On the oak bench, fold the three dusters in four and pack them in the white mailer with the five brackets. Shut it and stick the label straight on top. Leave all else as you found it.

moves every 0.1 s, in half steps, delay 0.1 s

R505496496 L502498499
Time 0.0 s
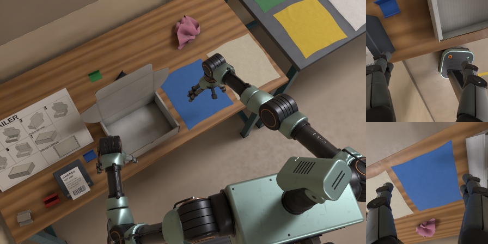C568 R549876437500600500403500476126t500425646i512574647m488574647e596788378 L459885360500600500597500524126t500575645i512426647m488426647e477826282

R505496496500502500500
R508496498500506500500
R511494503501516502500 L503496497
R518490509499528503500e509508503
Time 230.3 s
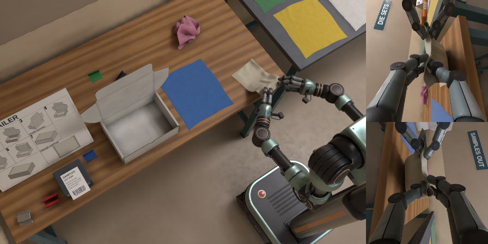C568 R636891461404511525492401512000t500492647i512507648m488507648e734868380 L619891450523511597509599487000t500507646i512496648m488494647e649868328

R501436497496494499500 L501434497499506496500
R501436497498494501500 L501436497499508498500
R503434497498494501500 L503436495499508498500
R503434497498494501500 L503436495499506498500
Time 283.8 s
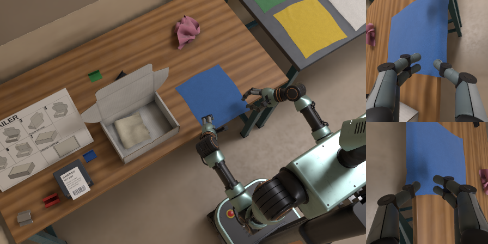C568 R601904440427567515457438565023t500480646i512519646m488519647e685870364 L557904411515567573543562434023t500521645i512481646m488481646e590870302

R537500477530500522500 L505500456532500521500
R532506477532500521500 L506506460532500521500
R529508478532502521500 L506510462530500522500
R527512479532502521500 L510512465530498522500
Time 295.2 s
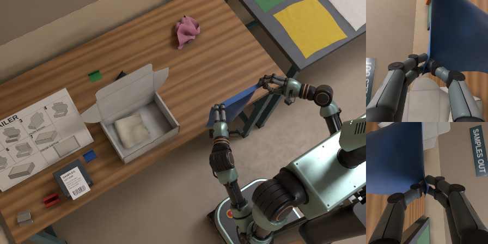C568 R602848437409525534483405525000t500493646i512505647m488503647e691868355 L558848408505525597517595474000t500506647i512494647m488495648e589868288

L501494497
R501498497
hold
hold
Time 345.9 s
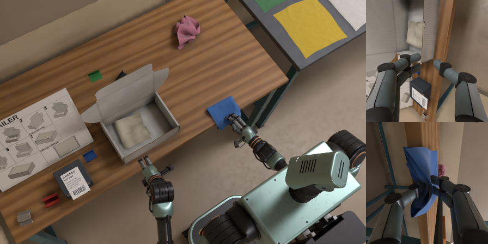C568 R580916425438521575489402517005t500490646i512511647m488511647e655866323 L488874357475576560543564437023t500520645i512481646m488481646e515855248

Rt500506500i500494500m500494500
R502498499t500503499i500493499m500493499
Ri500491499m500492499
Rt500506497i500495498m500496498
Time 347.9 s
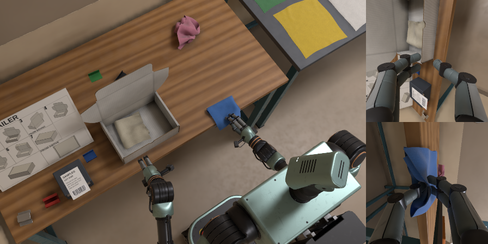C568 R579916425438520575489402517000t500491647i512507647m488508648e655866323 L488874357475576560543564437023t500520645i512481646m488481646e515855248

hold
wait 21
Rt500526486i500482491m500480490
R503502501t500515491i500491495m500490494
R503504501t500491498i500512499m500511499
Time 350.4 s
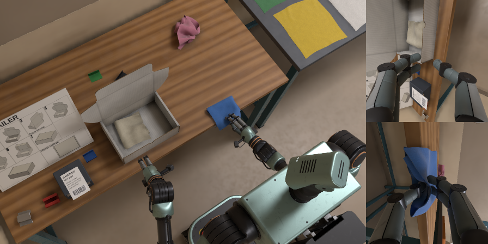C568 R579916425438520575489402517000t500491647i512508647m488508648e655866323 L488874357475576560543564437023t500520645i512481646m488481646e515855248

R502504499t500473499i500526500m500525499
R502502499t500469500i500526500m500525500
R500502500t500475500i500522500m500522500
R501504502t500490499i500511499
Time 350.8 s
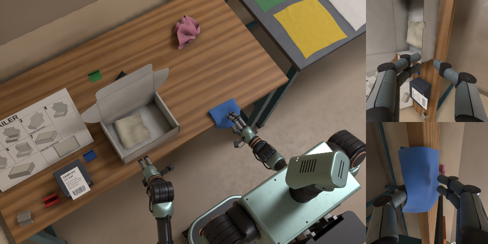C568 R580917425438521575489402517047t500466646i512530647m488530647e655866323 L488874357475576560543564437023t500520645i512481646m488481646e515855248

R501504502
R502506499
R502506499
R500506500
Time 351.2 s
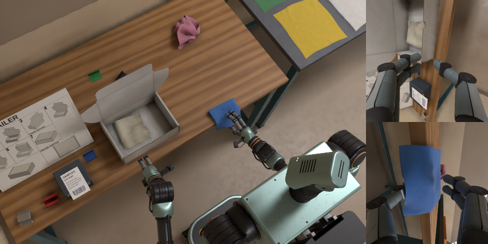C568 R579918425438521575489402517061t500461645i512538646m488538647e655866324 L488874357475576560543564437023t500520645i512481646m488481646e515855248

R501504502
R501506502
R501506502
R499506503
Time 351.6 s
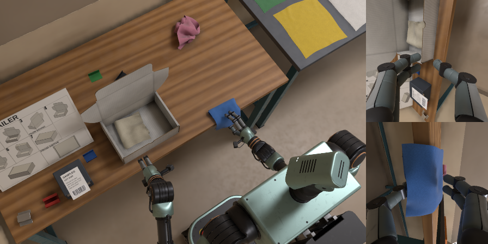C568 R579920425438521575489402517061t500461645i512538646m488538647e654867325 L488874357475576560543564437023t500520645i512481646m488481646e515855248

R499504503
R497504505
R497504505
R496504508
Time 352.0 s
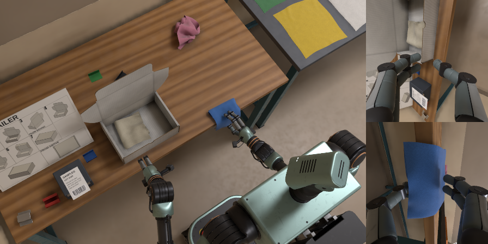C568 R578921426438521575489402517061t500461645i512538646m488538647e653867327 L488874357475576560543564437023t500520645i512481646m488481646e515855248

R496504508
R497506505
R501508502
R502510499
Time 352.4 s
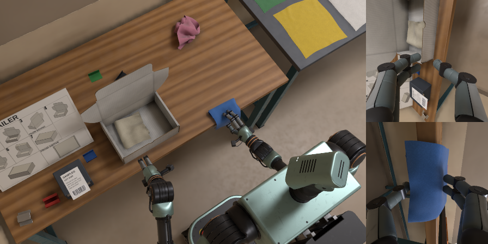C568 R578922428438521575489402517061t500461645i512538646m488538647e652868329 L488874357475576560543564437023t500520645i512481646m488481646e515855248

R502512499
hold
Rm500499500
hold
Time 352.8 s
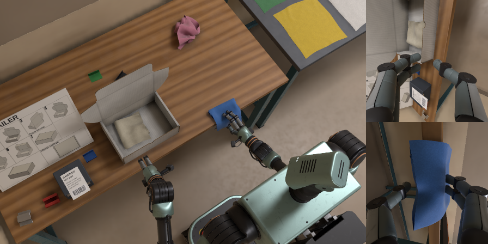C568 R578924428438520575489402517062t500461645i512539646m488539647e652868330 L488874357475576560543564437023t500520645i512481646m488481646e515855248

R502500499
Ri500499500
Rm500498499
Rm500497499
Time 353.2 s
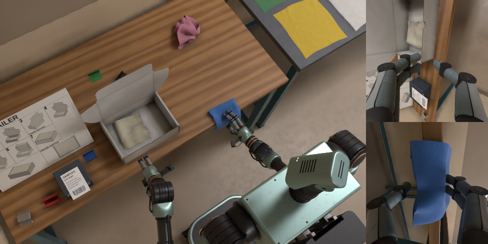C568 R578924428438520575489402517062t500461645i512539646m488539647e652868330 L488874357475576560543564437023t500520645i512481646m488481646e515855248

hold
Ri500498500m500497500
R501502502
R499500504
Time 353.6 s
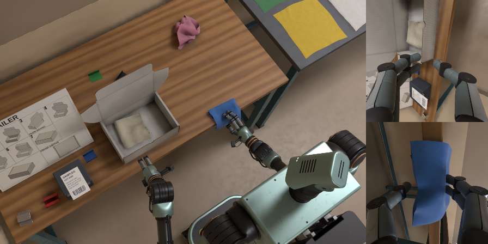C568 R577924428438520575489402517062t500461645i512539646m488539646e652868330 L488874357475576560543564437023t500520645i512481646m488481646e515855248

R496500508i500498501m500496500
R493500511
R494500513m500496500
R495500510i500497500
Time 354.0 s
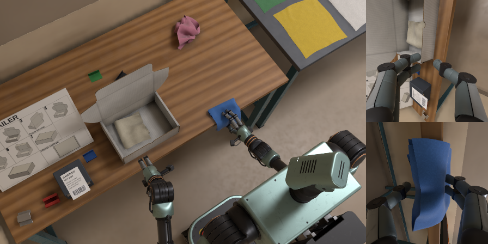C568 R576924429438520575489402517061t500461645i512539647m488539646e651868331 L488874357475576560543564437023t500520645i512481646m488481646e515855248

R496500508499500498500m500496500
hold
Rm500496500
Ri500497499m500496500
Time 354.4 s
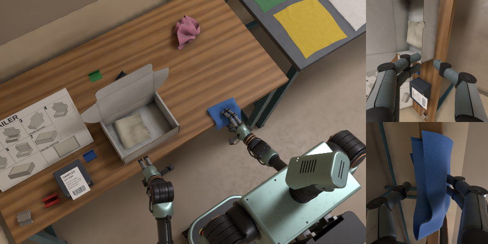C568 R576924431438521575488402517061t500461645i512538647m488538646e651869332 L488874357475576560543564437023t500520645i512481646m488481646e515855248

hold
Rm500496500
R502498499
R502492499
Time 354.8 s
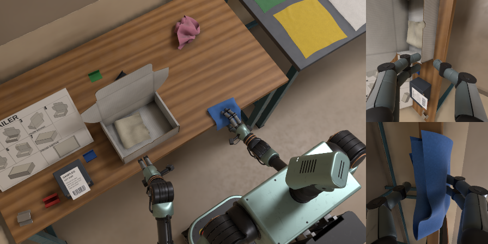C568 R576924431438521575488402517060t500461645i512538646m488538647e651869332 L488874357475576560543564437023t500520645i512481646m488481646e515855248

R502488499
R500484500i500499500
R500486500499500503500i500501500m500501500
R502492499i500502500m500503500
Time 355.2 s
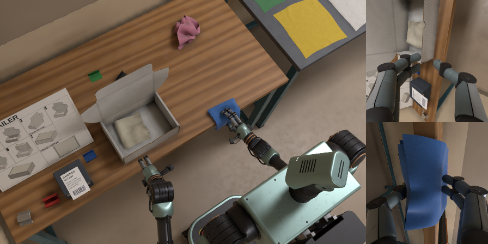C568 R576922431438521575488402517058t500461645i512536646m488535647e651868331 L488874357475576560543564437023t500520645i512481646m488481646e515855248

hold
hold
hold
hold
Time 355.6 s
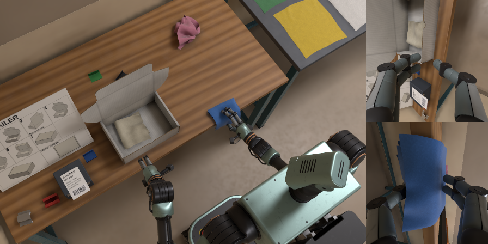C568 R576921431438521575489402518060t500461645i512538646m488537646e651868331 L488874357475576560543564437023t500520645i512481646m488481646e515855248

hold
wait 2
R500500500502500499500t500504500i500496500m500496500
R500502500t500505500i500495500m500495500
Rt500505500m500495500
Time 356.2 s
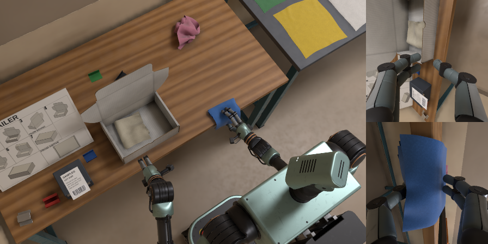C568 R576921431438521575489402517059t500461645i512537646m488537647e651868331 L488874357475576560543564437023t500520645i512481646m488481646e515855248

R502502499t500505500i500495500m500495500
R502502499i500497500m500497500
Rt500512498i500491499m500491499
Rt500520494i500485496m500484496
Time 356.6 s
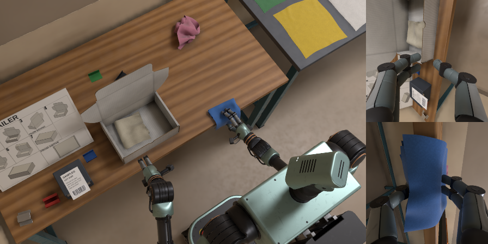C568 R576922431438521575489402517047t500468645i512532646m488532647e651868331 L488874357475576560543564437023t500520645i512481646m488481646e515855248

Rt500519494i500484496m500483496
Rt500509498i500488498m500487498
Rt500503500i500492499m500491499
Rt500500501i500494500m500493499
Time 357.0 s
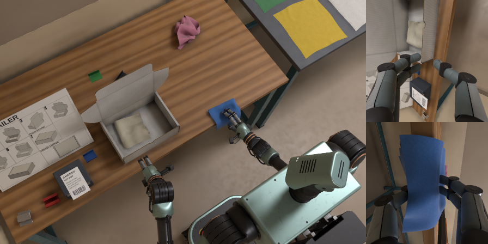C568 R575922431438520576489402517031t500479643i512527645m488527646e651868331 L488874357475576560543564437023t500520645i512481646m488481646e515855248

Rt500500501i500495500m500494499
Rt500499501m500495499
Rt500498501i500496500m500496500
hold
R502504499i500497500
R499502503t500498500m500496499
R496502506
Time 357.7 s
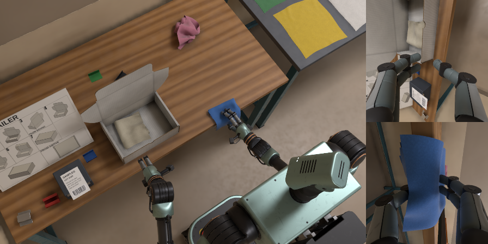C568 R576922431438520575489402517035t500476645i512528647m488528647e651868331 L488874357475576560543564437023t500520645i512481646m488481646e515855248

R493502511
R492502513
R492502515
R492504515t500494501i500503500m500503500
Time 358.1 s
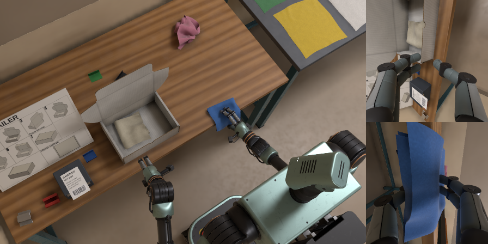C568 R574921433438520576489402517036t500475645i512527647m488527647e650869333 L488874357475576560543564437023t500520645i512481646m488481646e515855248

R502498499500500500500i500504499m500504500
Ri500504499m500504500
Rt500498500i500502500m500502500
R500498500i500500501m500499500
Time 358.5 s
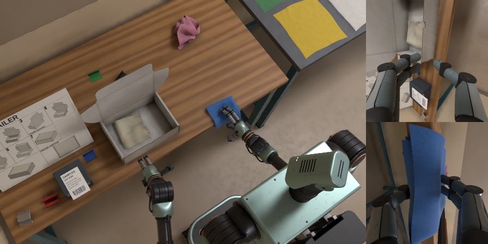C568 R574921433438520575489402517044t500470646i512530646m488530647e649869333 L488874357475576560543564437023t500520645i512481646m488481646e515855248

Ri500499500m500499500
hold
hold
hold
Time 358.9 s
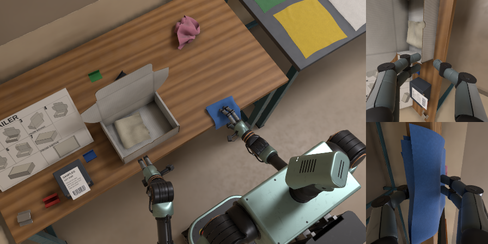C568 R573921433438520575489402517045t500469646i512530647m488530647e649869333 L488874357475576560543564437023t500520645i512481646m488481646e515855248

hold
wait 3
R502502499
R502506499
R502506499
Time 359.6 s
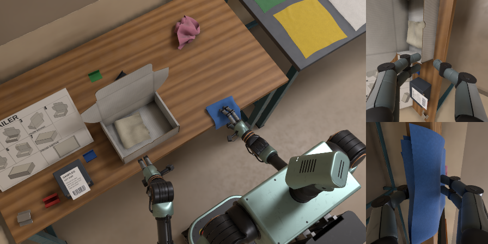C568 R573922433438520575489402517044t500469646i512530646m488530647e649869334 L488874357475576560543564437023t500520645i512481646m488481646e515855248

R502506499
R501502502
R499500504m500497500
R496502508i500498500
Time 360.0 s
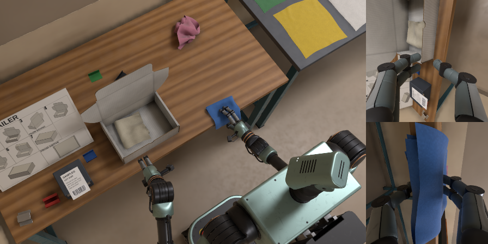C568 R573922434438520576489402516046t500469646i512531646m488532647e649869334 L488874357475576560543564437023t500520645i512481646m488481646e515855248

R493502511
R494500513m500496499
R492500513i500497500
R494502513m500495499
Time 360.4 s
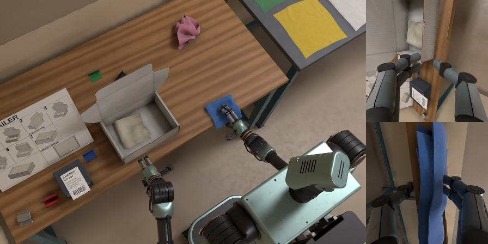C568 R572922436438520576489402516046t500469646i512531647m488532647e648869336 L488874357475576560543564437023t500520645i512481646m488481646e515855248

R494502508i500497500
R499502504
Rm500495500
hold
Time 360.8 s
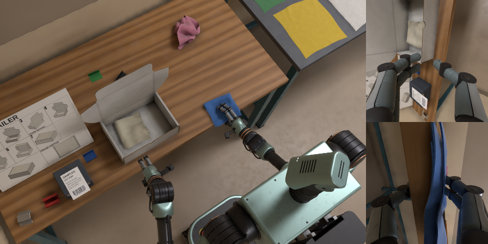C568 R571922438437519576489402516045t500469646i512531647m488531646e647870338 L488874357475576560543564437023t500520645i512481646m488481646e515855248

Ri500497500
hold
R502504499m500494499
R503504497
R504504494
R504504494
R506504494i500496499
R506504494m500493499
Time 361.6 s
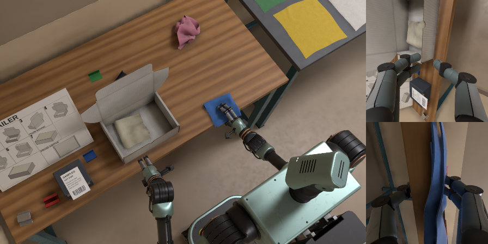C568 R571922437437519576489402516045t500469646i512531647m488531647e647870337 L488874357475576560543564437023t500520645i512481646m488481646e515855248

R504504494
hold
Ri500496499
Rm500492499
Rt500497500i500499499m500496499
R503500495497500499500t500496500i500501499m500497499
R503496497i500501499
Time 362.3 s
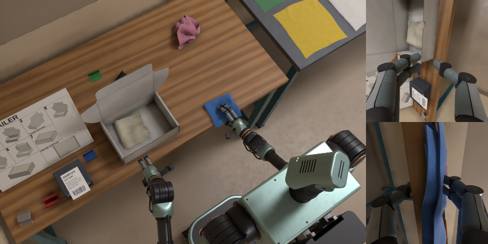C568 R571922437438520576489402516047t500468646i512531647m488531647e647870337 L488874357475576560543564437023t500520645i512481646m488481646e515855248

R503490497497500499500i500501499m500498499
R505488496i500502500m500499499
R514488485m500500499
R526494470i500502501m500503500
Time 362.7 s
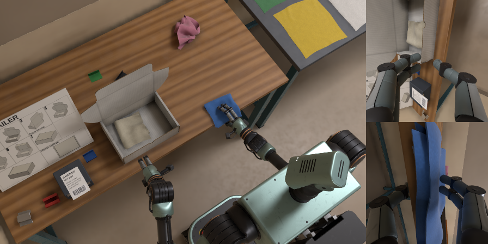C568 R572921436438521575488402518049t500465646i512532646m488530646e648869336 L488874357475576560543564437023t500520645i512481646m488481646e515855248

R536498461m500504501
R537496460
R532496469
R525496475
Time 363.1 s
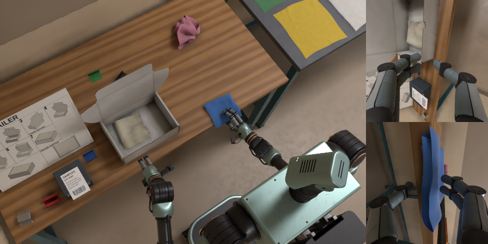C568 R579920428438522575488402518052t500465646i512534647m488533647e654867327 L488874357475576560543564437023t500520645i512481646m488481646e515855248

R516488484
R510478491
R503472497
R501472497
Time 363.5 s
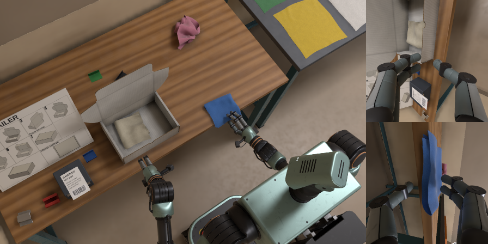C568 R581918426438521575488402518052t500465646i512534647m488533647e657866325 L488874357475576560543564437023t500520645i512481646m488481646e515855248

R500480500
hold
R502498499
hold
